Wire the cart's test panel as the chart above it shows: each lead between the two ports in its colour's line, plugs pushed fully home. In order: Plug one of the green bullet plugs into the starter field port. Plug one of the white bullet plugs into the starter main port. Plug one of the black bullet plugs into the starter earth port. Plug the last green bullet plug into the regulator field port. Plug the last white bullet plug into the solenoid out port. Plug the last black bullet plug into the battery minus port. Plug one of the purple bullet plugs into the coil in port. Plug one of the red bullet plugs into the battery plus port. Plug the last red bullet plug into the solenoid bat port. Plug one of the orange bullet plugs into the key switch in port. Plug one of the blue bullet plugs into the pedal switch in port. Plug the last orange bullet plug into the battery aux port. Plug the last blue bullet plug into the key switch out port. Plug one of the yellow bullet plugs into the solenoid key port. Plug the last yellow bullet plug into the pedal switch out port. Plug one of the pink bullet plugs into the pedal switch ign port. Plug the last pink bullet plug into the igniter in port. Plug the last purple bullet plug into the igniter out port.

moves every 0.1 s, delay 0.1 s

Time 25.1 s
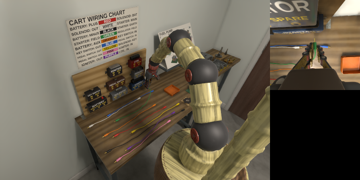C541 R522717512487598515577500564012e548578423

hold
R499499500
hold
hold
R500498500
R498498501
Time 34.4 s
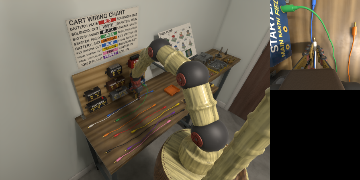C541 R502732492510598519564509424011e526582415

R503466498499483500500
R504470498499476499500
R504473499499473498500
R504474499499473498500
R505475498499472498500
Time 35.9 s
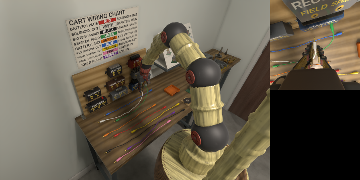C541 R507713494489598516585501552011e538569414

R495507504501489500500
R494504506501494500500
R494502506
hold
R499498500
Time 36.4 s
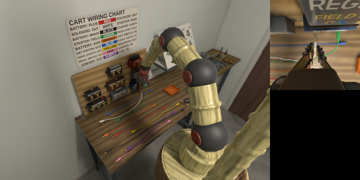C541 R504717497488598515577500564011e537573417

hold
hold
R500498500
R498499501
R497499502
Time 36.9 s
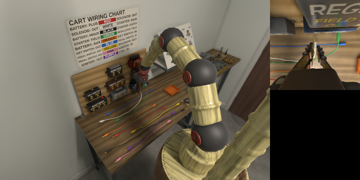C541 R504717498488598515577500564011e537574417

R497498503
R497497504
R496497503
R496498504
R496498504501501501500
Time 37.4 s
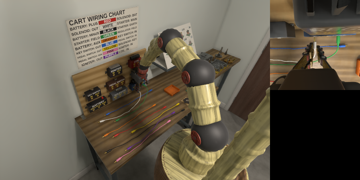C541 R502717500488598515577500564011e536575418

R496498504
hold
hold
hold
R498498503501499501500
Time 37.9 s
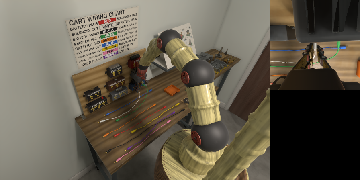C541 R501717501487598515577500563011e536576419

R495498506502499502500
R494498507503499502500
R493497508
R493497508502500501500
R493496508502500501500
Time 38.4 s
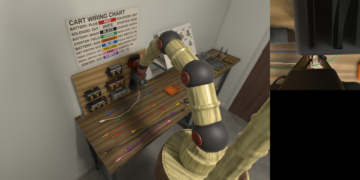C541 R500718503486598516577500564011e535578420

hold
R494496507
R497496503502500501500
R501497499501500500500
hold
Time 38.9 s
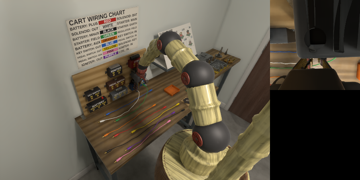C541 R500718503486598516576500564011e535578419

R501497498500500500500
hold
hold
R500497499500500500510
R500497499500500500509
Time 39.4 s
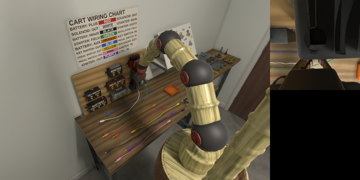C541 R500718503487598516576500564011e535577419

hold
hold
hold
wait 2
R501498498
hold
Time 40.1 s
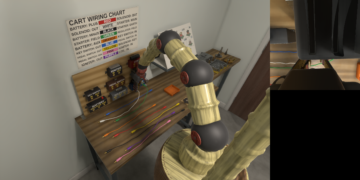C541 R500717503486598516576500564020e535577419

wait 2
R501493497
R503486495500501500500
R508478491499504500500
R516474484498508500500
R526474477499514500500
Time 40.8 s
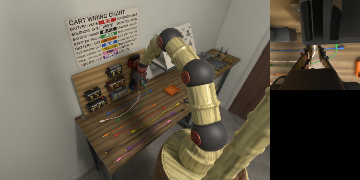C541 R502711501487598516579501561020e538570415

R534478471499520501500
R538480467499523501500
R541481467499525501500
R543483469499526501500
R547488472499526501500
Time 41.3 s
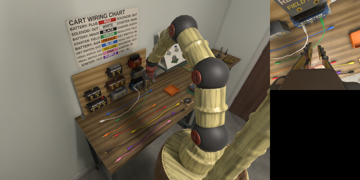C541 R524700484492598519598503521020e548553402

R550494477499526501500
R553499481499526501500
R554501484499525501500
R554501485500525500500
R554503484500525500500
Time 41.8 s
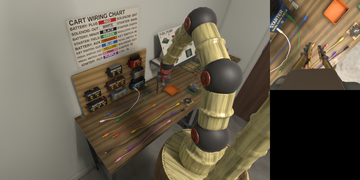C541 R550699475498598520597506478020e560548397

R553504483500526500500
R553508482500526501500
R551512481501525501500
R548516480501524500500
R543518480500523500500
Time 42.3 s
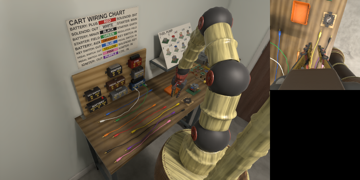C541 R581705465507598520574509433020e572549395

R535516483500520500500
R528513486501516499500
R519508490501511499500
R511504494500506499500
R506501497
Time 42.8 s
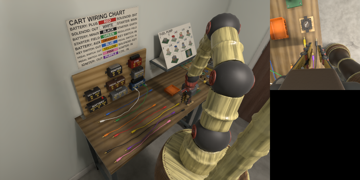C541 R593712459511598518554509417020e577553395

R502499499500501500500
R500498499
hold
hold
hold
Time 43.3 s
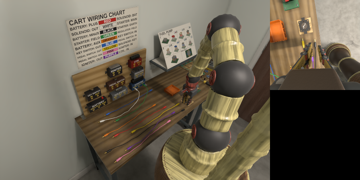C541 R594712459511598518553509416020e578554395

hold
R500499499
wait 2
R500498499
hold
R500501499
R499505498
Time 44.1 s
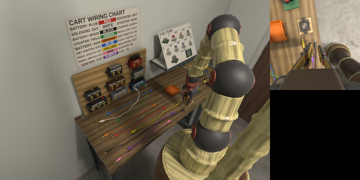C541 R594713459512598518553509416020e578554395

R497513498
R495523498500499500500
R495531498
R495534499
R496529499
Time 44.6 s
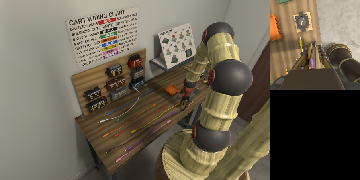C541 R592727459511598517554508416020e577565401

R497522499
R499513499501499500500
R500508499
R500504499
R500501499
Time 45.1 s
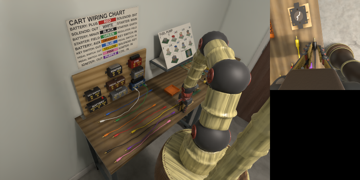C541 R591735460511598518554509417020e577572403

R500500499500500500479
hold
hold
R500500499501500500500
hold
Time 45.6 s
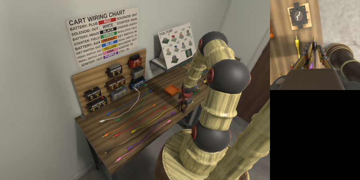C541 R591735459512598517554508417019e577572403

hold
hold
hold
hold
hold
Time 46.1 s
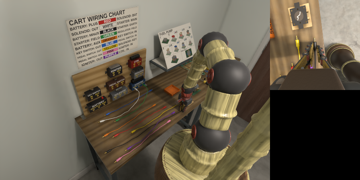C541 R591735460511598518554509417011e577572403

hold
hold
R501494497
R500487497
R496477500500498500500
R490471502500494500500
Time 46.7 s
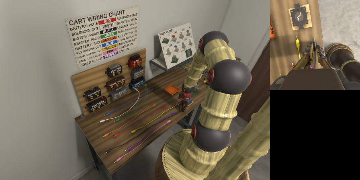C541 R591732460511598518555509417011e577568401

R479472509499487499500
R469476516499481499500
R461480521499477499500
R457482523499475499500
R455484523499474499500
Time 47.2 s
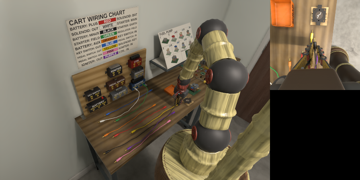C541 R576719468507598520578507438011e568558405

R455484523499474500500
R455485522499474500500
R456485523500475499500
R456485523500475499500
R455485524500474499500
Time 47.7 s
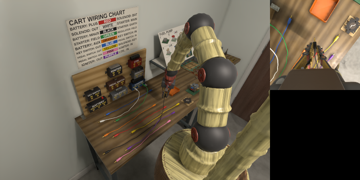C541 R551711481500598520598504481011e557556408

R455485524500474499500
R455485524501475500500
R456485524501475500500
R458489522501474499500
R464501520501474499500
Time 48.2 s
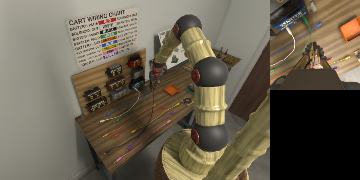C541 R524704495493598518594501533011e547560412

R473515517501476499500
R484522513501480500500
R492523508501485500500
R495518505501490500500
R495511505501494500500
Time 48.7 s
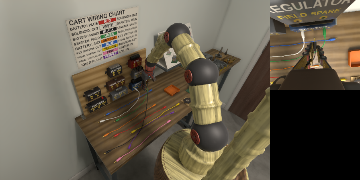C541 R515715502488598515578500562011e543572420

R494505506
R495502505500499500500
R497500503
hold
hold
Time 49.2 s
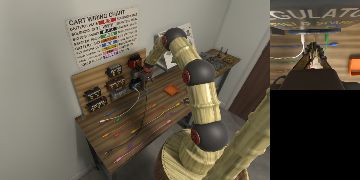C541 R513717505488598515576500565011e542575422

hold
hold
hold
R499498500
R498498501
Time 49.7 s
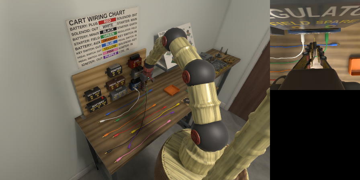C541 R513717505488598515576500564011e542575422

R498498502
R497498503
R497497503
R496497503
R496498504
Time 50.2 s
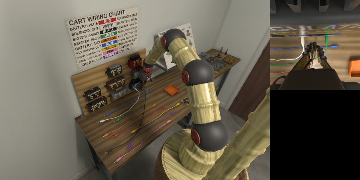C541 R511717507488598515576500564011e541576422

R496498504
hold
R496498505502500501500
hold
hold
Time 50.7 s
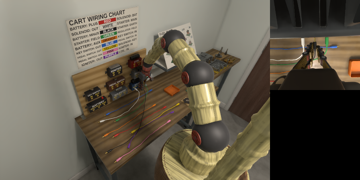C541 R511717507488598514576500564011e540578423

hold
R502496498
R506496493
R506496492
hold
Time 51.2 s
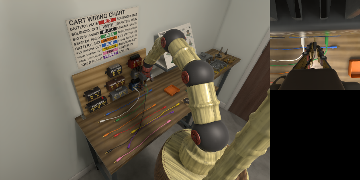C541 R512718506487598515576500564011e541576422

hold
hold
hold
hold
R499501500500499500500
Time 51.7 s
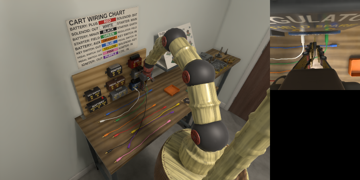C541 R512717506487598515577500564011e542575422

R499502501501498501500
R499501501
R498499501
R497498502
R496498503
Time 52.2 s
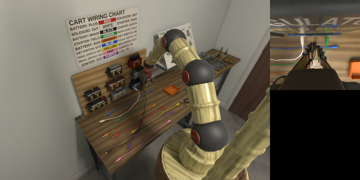C541 R511718507486598516575500566011e541577423

R496498504
R496498504
R497497503
hold
hold
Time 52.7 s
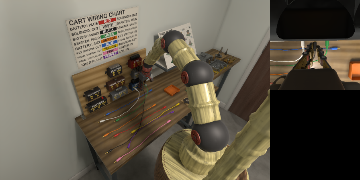C541 R510719508487598515575500566011e541579424

hold
R503497496
R507497491
R507497490
hold
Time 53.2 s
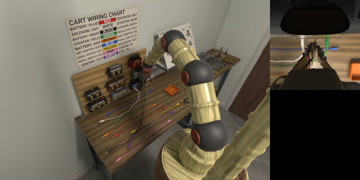C541 R511719507486598516575500566011e542576422

hold
hold
R499502500502500502500
R498504501504500503500
R498502501
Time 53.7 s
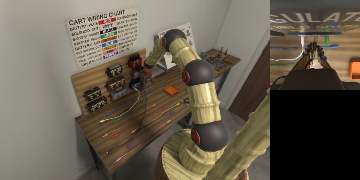C541 R512719507485597517575500566011e542577422

R497498503502500501500
R496497504
R496497505
R494497507
R492497510
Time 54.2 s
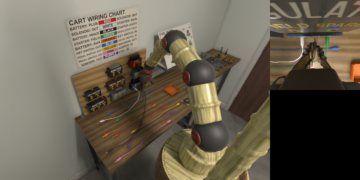C541 R511720507484597518575500566011e542578423

R492497510
hold
hold
hold
hold
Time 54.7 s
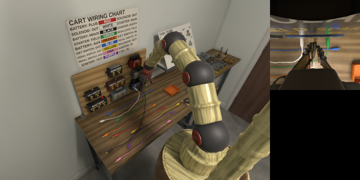C541 R511722508485597517576500565011e541580424

R498491503
R502491497
R503492496
hold
hold
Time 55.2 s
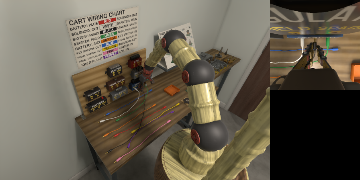C541 R511720507483597520575500566011e542577422

hold
hold
hold
hold
hold
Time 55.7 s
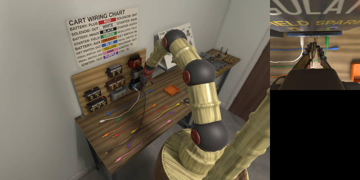C541 R511720507483597520575500566011e542577422

R501498498
hold
hold
hold
R503497495
R507495489499501499500
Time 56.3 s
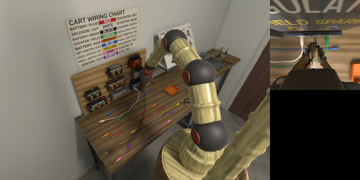C541 R512720507483597520575500566011e543576422

R515492480497502498500
R521491474496504497500
R523494475497512498500
R522500480498520499500
R518506487498524499500
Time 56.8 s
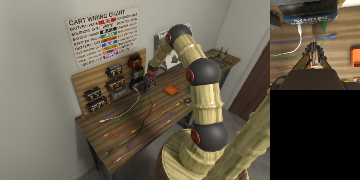C541 R523718495490598518588500547011e546569418

R514509491499526499500
R512509493500527500500
R513508492500527500500
R514507492500527500500
R514508493500526500500
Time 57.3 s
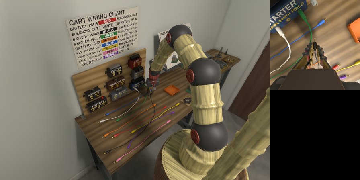C541 R530724492499598519600500504011e546571418

R511510494500522500500
R508514495500517500500
R504517496501510500500
R501517498
R500512499
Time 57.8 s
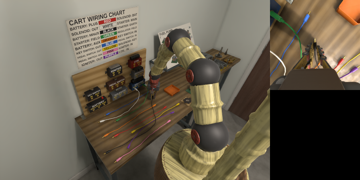C541 R533732491504598519598500478011e545577420

R500507498500500500510
R500502498500500500509
hold
hold
hold
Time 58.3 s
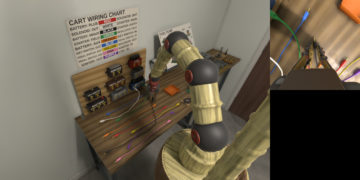C541 R533735491504598519598500479020e545579421

hold
hold
hold
R501500500499499500500
R501501500497498501500
R501502501496497501500
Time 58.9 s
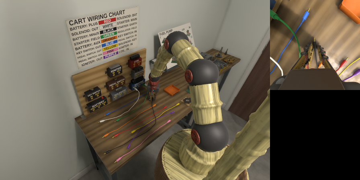C541 R533735491503599516598500480020e545579422

R501503501496497501500
R500503500498498500487
R501502499
hold
hold
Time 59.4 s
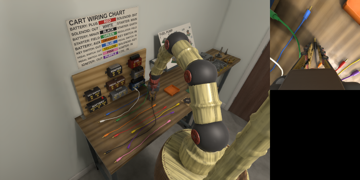C541 R533735491502599512599501483015e546580423

hold
hold
hold
R502502499500500499495
hold
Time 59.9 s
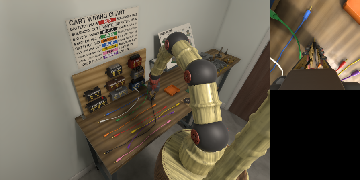C541 R533735491502599512598501483012e546580424

hold
hold
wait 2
R502496498
R502490498
R500477499501498500500
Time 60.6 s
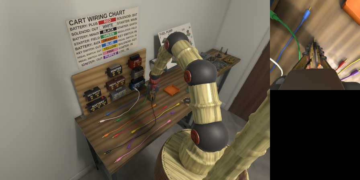C541 R534733492502599512599500483011e546579423

R498465498501495500500
R497456497501488500500
R497454497501482500500
R496451499501478500500
R494453500501475500500
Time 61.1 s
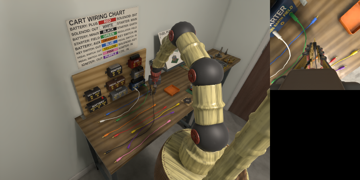C541 R532712491498599515600500508011e548563414

R483472503502474500500
R473496508502474500500
R470516515502475500500
R474524521502478501500
R482523520502482501500
